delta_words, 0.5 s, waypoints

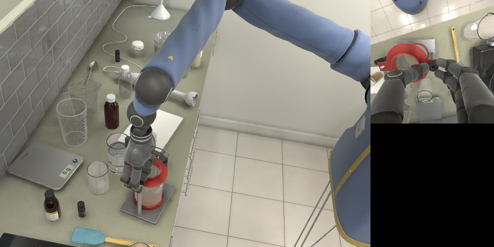R -57 937 795, -1 100 0, -48 -1 -88, 14, tips 0 -19 176, 15 18 178, -15 16 177. Base. Camera 2022, 6 66 75, 100 -8 0

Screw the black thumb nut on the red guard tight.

R left 1 near 1 ccw 55 close 14t500505499i500496498m500498500 B500500500
